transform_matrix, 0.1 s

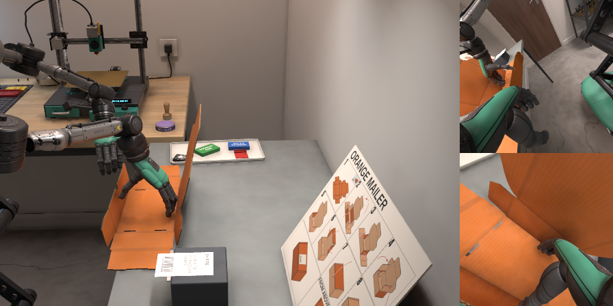R 521 -36 897, -34 0 -94, 94 -1 -34, 96, tips 15 -15 121, 21 109 122, 4 109 124, -12 110 120, -28 107 100. L 374 193 895, 0 -3 -100, -20 98 -3, 56, tips 15 -11 124, 21 -82 125, 4 -83 125, -13 -83 121, -28 -85 109. Base. Camera 691 -1222 1571, 4 91 -41, 100 -4 -1
right matrix: 0.008 0.939 -0.344 0.521 1.000 -0.009 -0.001 -0.036 -0.004 -0.344 -0.939 0.897; gripper: 0.096; thumb: 0.015 -0.015 0.121; index: 0.021 0.109 0.122; middle: 0.004 0.109 0.124; ring: -0.012 0.110 0.120; little: -0.028 0.107 0.100
left matrix: -0.979 -0.203 0.003 0.374 -0.203 0.979 -0.026 0.193 0.002 -0.026 -1.000 0.895; gripper: 0.056; thumb: 0.015 -0.011 0.124; index: 0.021 -0.082 0.125; middle: 0.004 -0.083 0.125; ring: -0.013 -0.083 0.121; little: -0.028 -0.085 0.109
base: 0.000 0.000 0.000

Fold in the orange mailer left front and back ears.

right matrix: 0.004 0.939 -0.345 0.518 1.000 -0.005 -0.002 -0.036 -0.003 -0.345 -0.939 0.887; index: 0.021 0.108 0.122; ring: -0.012 0.109 0.120
left matrix: -0.979 -0.203 0.003 0.374 -0.203 0.979 -0.026 0.193 0.003 -0.026 -1.000 0.895; thumb: 0.015 -0.012 0.124; index: 0.021 -0.083 0.125
